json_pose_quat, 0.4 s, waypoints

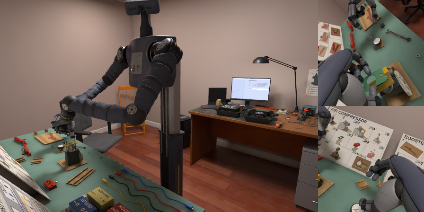R 499 -280 983, 29 51 -81, 83 29 47, 46, tips 15 16 124, 24 77 126, 7 77 126, -10 40 66, -21 39 60. L 493 -56 1002, 0 1 -100, -23 97 1, 14, tips 17 -25 106, 18 -66 108, 6 -44 67, -10 -42 59, -21 -40 54. Base. Camera 637 977 1383, -54 -81 -23, -83 56 -2
{"right": {"position": [0.499, -0.280, 0.983], "rotation": [0.017, -0.511, -0.803, -0.307], "gripper": 0.046, "thumb": [0.015, 0.016, 0.124], "index": [0.024, 0.077, 0.126], "middle": [0.007, 0.077, 0.126], "ring": [-0.010, 0.040, 0.066], "little": [-0.021, 0.039, 0.060]}, "left": {"position": [0.493, -0.056, 1.002], "rotation": [0.001, -0.116, 0.993, 0.003], "gripper": 0.014, "thumb": [0.017, -0.025, 0.106], "index": [0.018, -0.066, 0.108], "middle": [0.006, -0.044, 0.067], "ring": [-0.010, -0.042, 0.059], "little": [-0.021, -0.040, 0.054]}, "base": [0.000, 0.000, 0.000]}

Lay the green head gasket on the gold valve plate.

{"right": {"position": [0.499, -0.281, 0.983], "middle": [0.007, 0.078, 0.125], "little": [-0.021, 0.039, 0.059]}, "left": {"rotation": [-0.018, -0.120, 0.993, -0.008], "gripper": 0.011, "thumb": [0.018, -0.028, 0.105], "index": [0.018, -0.062, 0.106], "ring": [-0.011, -0.042, 0.058]}, "base": [0.000, 0.000, -0.001]}
